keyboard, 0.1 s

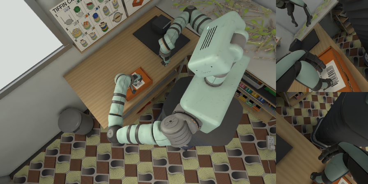R 80 823 537, -39 77 51, 46 64 -61, 34, tips 12 16 104, 17 62 105, 3 62 105. L -83 900 406, -1 100 -1, -63 -1 -78, 28, tips 12 -20 104, 17 -60 105, 3 -60 106. Base. Camera 1764, -8 93 35, 100 9 0

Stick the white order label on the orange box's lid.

R> x1 L> a12 r11 s9 x1
